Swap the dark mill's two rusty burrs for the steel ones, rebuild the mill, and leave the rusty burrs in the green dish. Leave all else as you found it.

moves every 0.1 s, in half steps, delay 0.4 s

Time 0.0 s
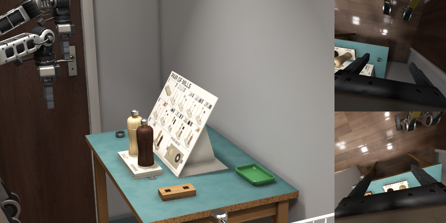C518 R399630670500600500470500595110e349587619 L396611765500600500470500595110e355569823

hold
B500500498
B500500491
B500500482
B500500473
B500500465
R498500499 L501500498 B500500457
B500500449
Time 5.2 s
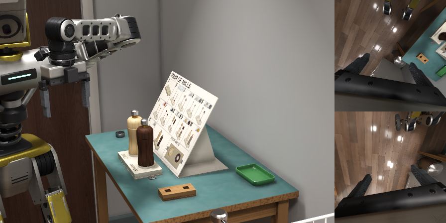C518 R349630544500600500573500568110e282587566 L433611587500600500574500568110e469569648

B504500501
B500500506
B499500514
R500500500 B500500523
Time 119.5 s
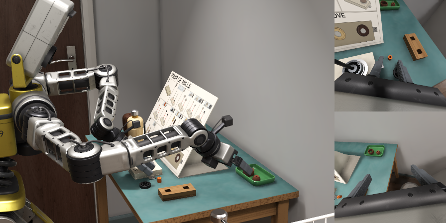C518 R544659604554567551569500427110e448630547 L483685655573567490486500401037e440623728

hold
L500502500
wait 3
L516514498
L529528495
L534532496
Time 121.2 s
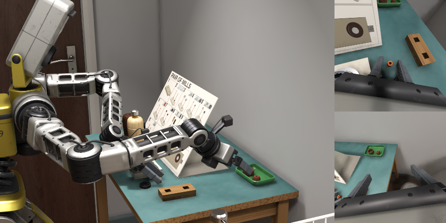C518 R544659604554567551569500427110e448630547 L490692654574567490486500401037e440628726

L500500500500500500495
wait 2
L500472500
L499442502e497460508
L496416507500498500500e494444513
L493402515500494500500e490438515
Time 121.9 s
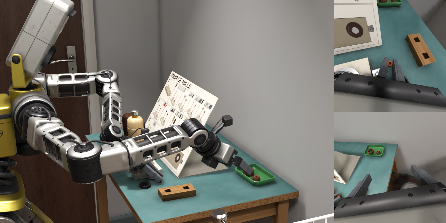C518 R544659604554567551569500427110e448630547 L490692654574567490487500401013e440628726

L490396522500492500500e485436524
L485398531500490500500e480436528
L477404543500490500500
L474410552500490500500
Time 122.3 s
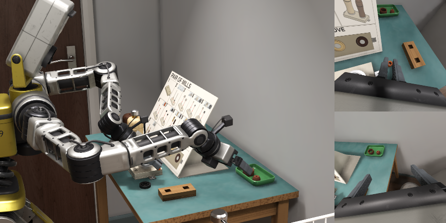C518 R544659604554567551569500427110e448630547 L489678655574567491487500401013e440621728

L470414557502490501500
L469422559502490501500
L475444550500490500500
L481472537500492500500
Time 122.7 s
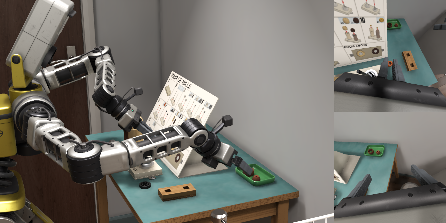C518 R544659604554566551569500427110e448630547 L485654664574567496495500400013e434605737

L489506521
L495530511
L500526504
L500510500
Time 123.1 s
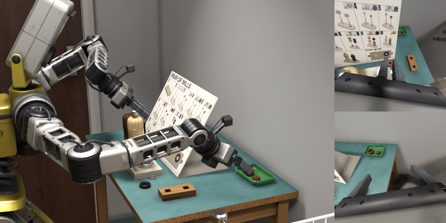C518 R544659604554566551569500427110e448630547 L479642675574567501502500400013e427599745

hold
hold
L502506501
L502512501
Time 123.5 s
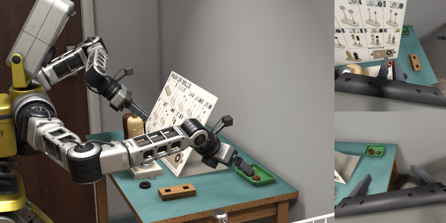C518 R544660604554567551569500427110e448630547 L478646676574567502502500400013e427601747

L500516500
L500516500e501500498
L500514500
L500512500
hold
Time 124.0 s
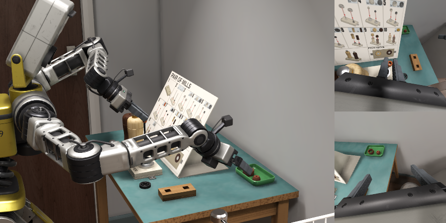C518 R544659604554567551569500427110e448630547 L478648676574567502502500400013e428602746

L500506500
hold
hold
L501504498
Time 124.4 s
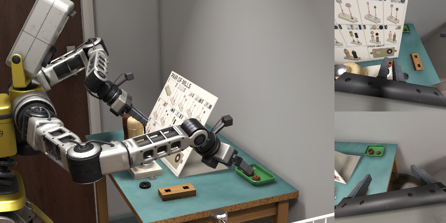C518 R544659604554567551569500427110e448630547 L478650676575567502502500400013e428602746

L501502498
hold
hold
L501504498
L501506498
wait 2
L500504500
L500502500
hold
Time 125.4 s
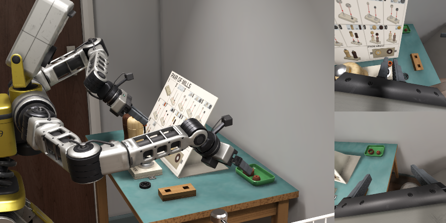C518 R544659604554567551569500427110e448630547 L478650676574567502502500400013e428602746

L498502499
hold
L499502497
hold
L503500499
L503500499
L503500499
hold
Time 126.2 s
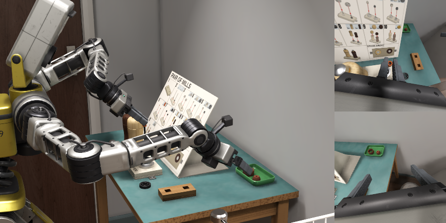C518 R544659604554567551569500427110e448630547 L478650676574567502502500400013e428602746

L503500502
hold
hold
L501500503
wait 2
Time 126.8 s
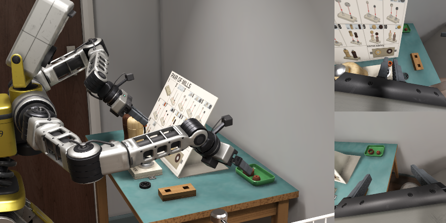C518 R544659604554566551569500427110e448630547 L478650676574567502502500400013e428602746

L499500502
L500502500
hold
L501502498
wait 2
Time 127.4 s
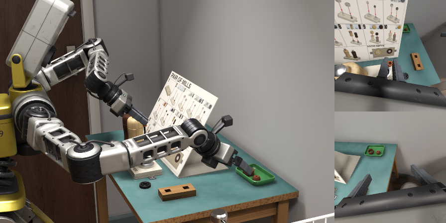C518 R544659604554567551569500427110e448630547 L478650676574567502502500400013e428602746

hold
L500522500
L500546500
L500564500
L500570500
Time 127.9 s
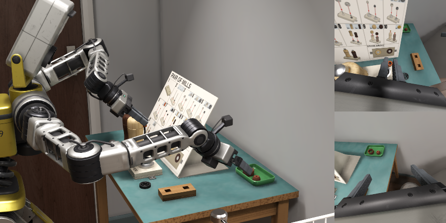C518 R544659604554567551569500427110e448630547 L478651676574567502502500400013e428602746

L500574500e514536493
L500572500e514536490
L500566500e512536493
L500558500
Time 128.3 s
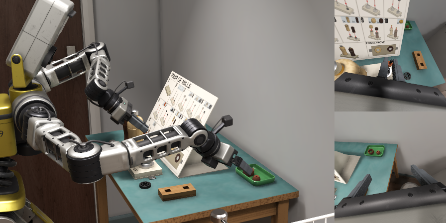C518 R544659604554567551569500427110e448630547 L478661676574567502502500400013e431610745

L499542502
L499524502
L500510500
hold
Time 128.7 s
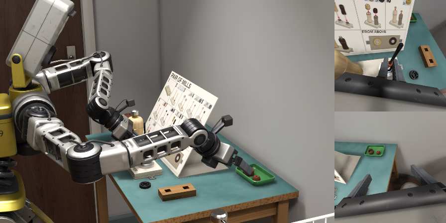C518 R544660604554567551569500427110e448630547 L478676676574567502502500400013e434617744

L500500500
hold
L500500500500500500515
hold
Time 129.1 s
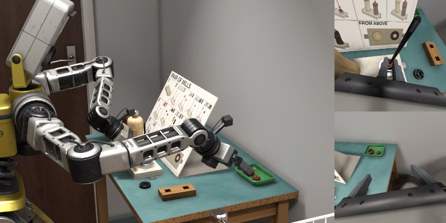C518 R544659604554567551569500427110e448630547 L478681676574567502502500400013e434620743

hold
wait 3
L497498501
L481482500
L464468496500500500532
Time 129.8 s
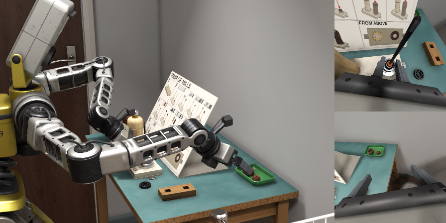C518 R544659604554567551569500427110e448630547 L478681676574567502502500400028e434620743

L461470482500506500500
L468486468500514500500e504486486
L485510445500524500500e511500472
L500530426500532500500e516516468
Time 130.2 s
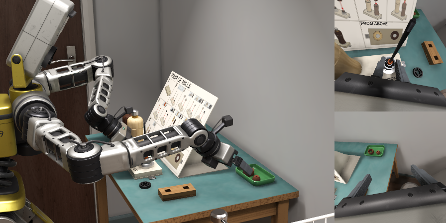C518 R544659604554567551569500427110e448630547 L474677676574567502502500400058e434618744

L508538417500536500500e517526466
L507538419500534500500e516526460
L504534431500530500500e512522470
L504526446499524502500e508518477
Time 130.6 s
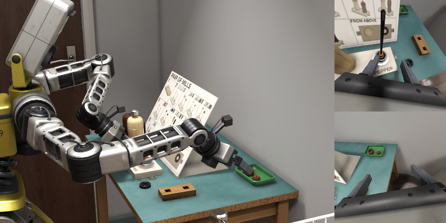C518 R544660604554567551569500427110e448630547 L470678665574567489486500401060e436618739

L502514471500514500500e504508486
hold
hold
hold
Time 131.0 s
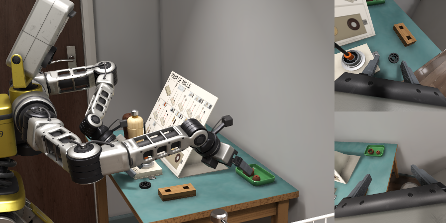C518 R544659604554567551568500427110e448630547 L472685650569567474464500407060e439622731

hold
L516514494
L531528489
L532532487
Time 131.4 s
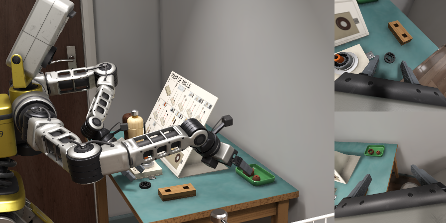C518 R544659604554567551569500427110e448630547 L472686649569567472462500407060e439623731

L526526488
L516514494
hold
hold
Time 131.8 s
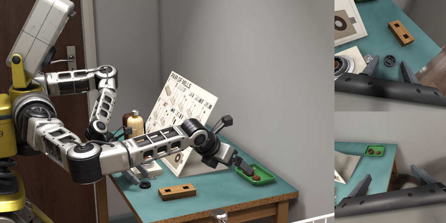C518 R544659604554567551569500427110e448630547 L476690647569567472462500407060e439625730

L500500500497500501466
L500500500
L500500500500500500500
hold
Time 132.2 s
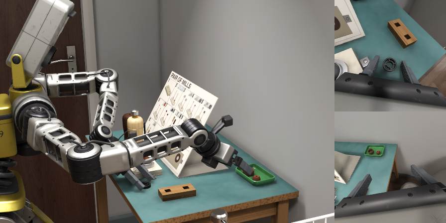C518 R544659604554567551569500427110e448630547 L479693646569567472462500407060e440628728

hold
hold
L499474502e499476502
L500446504500498500500e497456505
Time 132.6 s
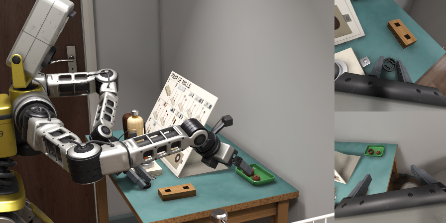C518 R544659604554567551569500427110e448630547 L479693646569567472462500407036e440628728

L500424514500492500500e493446515
L502410527500486500500e489442521
L500404538500482500500e484438521
L499406542500480500500e480440523
L501408546500478500500e478444524
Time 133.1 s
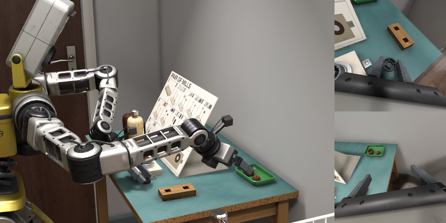C518 R544660604554567551569500427110e448631547 L479685647569567473463500407036e439620730

L502408549502476501500e476446523
L500410555502476501500e471448527
L500416559500478500500e468454532
L500428562500480500500
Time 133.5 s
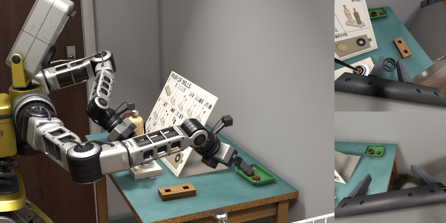C518 R544660604554567551569500427110e448630547 L479664655572567482476499403036e435607735

L500444562500482500500
L500478548500486500500
L499514531500492500500
L500544514500496500500
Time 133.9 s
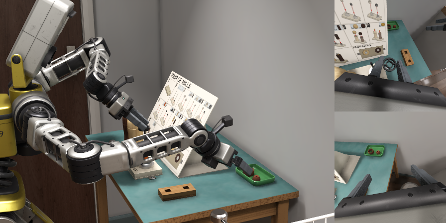C518 R544659604554567551569500427110e448630547 L479645667574567495493499400036e428597742

L501560506500498500500
L500576500e519532493
L498588499e520538491
L498596499e523548491
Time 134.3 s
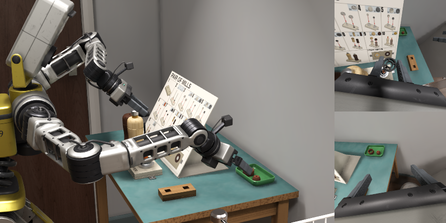C518 R544659604554567551569500427110e448630547 L479643676574567501502499400036e426598747

L498596499e523554491
L500578500e517546492
L500556500e510534495
L500530500
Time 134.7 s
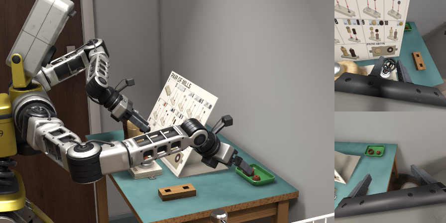C518 R544660604554567551569500427110e448630547 L478660677574567501502500400036e431607745

hold
hold
hold
L500504500
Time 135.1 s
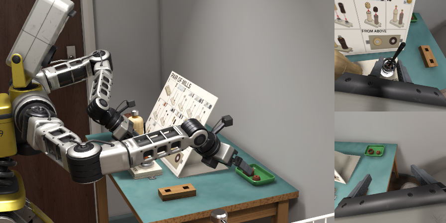C518 R544660604554567551569500427110e448630547 L478676676574567501502499400036e433615744

L500508500
L500510500
L500508500
L500506500
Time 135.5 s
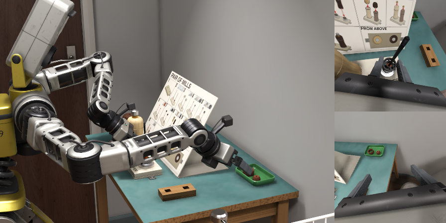C518 R544659604554567551569500427110e448630547 L479676676574567501502499400036e433615744

hold
hold
hold
L500510500
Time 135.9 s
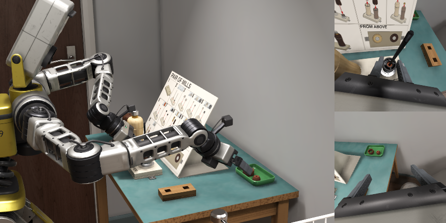C518 R544659604554567551569500427110e448630547 L479678677574567501502499400036e434616743

L500518500500500500516
L500514500
hold
hold
L497496501
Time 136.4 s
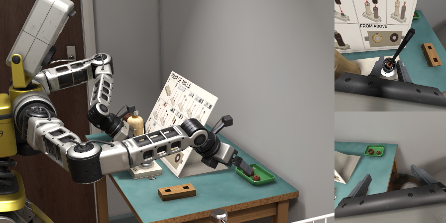C518 R544659604554567551569500427110e448630547 L479680676574567501502499400036e434618743

L479480499
L461460498500500500534
L458432499500506500500e483450508
L468408498500510500500
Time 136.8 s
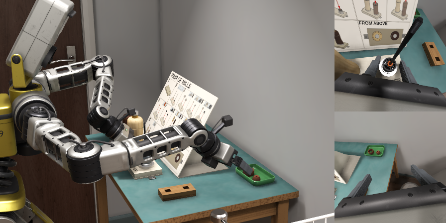C518 R544659604554567551569500427110e448630547 L478681676574567501502499400052e434618743

L483396496500514500500
L495392497502518501500
L499390497500520500500e454444535
L499390502500520500500e450450537
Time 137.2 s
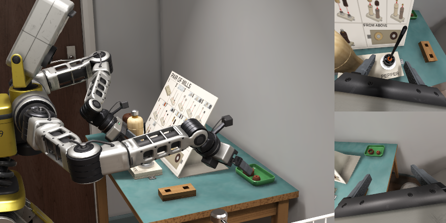C518 R544660604554567551569500427110e448630547 L472672676574567500501499400086e432612745

L493396522500522500500e440468549
L486410543500524500500
L479436570500524500500
L473464590500524500500
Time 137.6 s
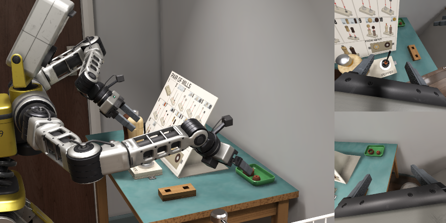C518 R544659604554566551569500427110e448630547 L469646676573567489486500401086e421597754

L469486599500522500500
L467500603500520500500
L468510601500518500500e381558559
L468520601501520498500
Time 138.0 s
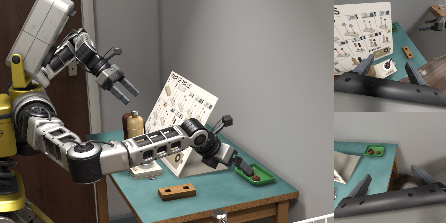C518 R544659604554566551569500427110e448630547 L466629687570567477469500405086e403600771

L471532598503520499500
L473546594502520501500
L473558587500520500500
L472566580500520500500
